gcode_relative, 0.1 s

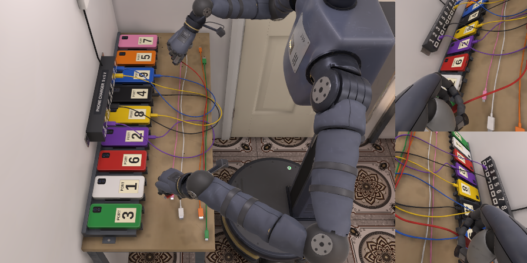R 461 -264 109, 20 -15 -97, 58 82 0, 0, tips 17 40 107, 19 53 108, 6 46 62, -10 43 55, -22 42 51. L 459 283 107, 8 6 -99, -69 72 -1, 0, tips 19 -41 106, 19 -53 107, 7 -45 63, -10 -43 56, -22 -42 51. Base. Camera 393 793 1144, 0 -58 -82, -100 0 0

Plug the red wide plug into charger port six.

T1 G91 G1 X11.7 Y14.6 Z2.8 A0.0 B0.1 C3.5 S0.0
T1 M100 (thumb) 0.2 1.9 -0.9
T1 M100 (index) 0.4 -1.9 -1.9
T2 G91 G1 X11.7 Y-9.5 Z3.8 A0.0 B0.0 C-3.7 S0.0
